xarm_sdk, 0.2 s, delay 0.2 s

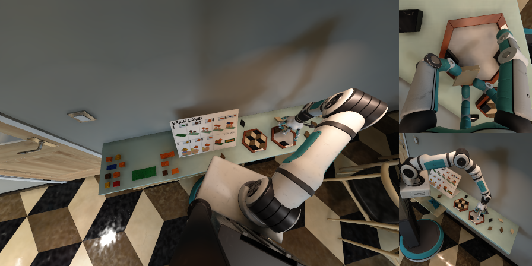R 638 -196 64, 1 0 -100, -60 80 0, 32, tips 0 -26 133, 90 -30 145, 14 19 133, -13 19 133, -89 -29 145. Base. Camera -1 210 937, 38 17 -91, 40 -92 0
arm.set_servo_cartesian([638.2, -195.5, 63.8, -179.9, 0.3, -142.9])
arm.set_gripper_position(170)
arm.move_thumb(0.0, -25.7, 133.2)
arm.move_index(90.2, -29.6, 145.0)
arm.move_middle(13.6, 18.7, 133.5)
arm.move_ring(-12.7, 18.7, 133.4)
arm.move_little(-89.4, -29.0, 145.1)
base.move(0.0, 0.0, 0.0)

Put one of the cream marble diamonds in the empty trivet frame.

arm.set_servo_cartesian([637.8, -195.6, 49.7, -180.0, -0.2, -143.9])
arm.set_gripper_position(90)
arm.move_thumb(0.0, -12.4, 123.9)
arm.move_index(90.5, -29.7, 144.7)
arm.move_middle(6.1, 7.7, 125.1)
arm.move_ring(-6.4, 8.8, 126.3)
arm.move_little(-89.7, -29.0, 144.7)
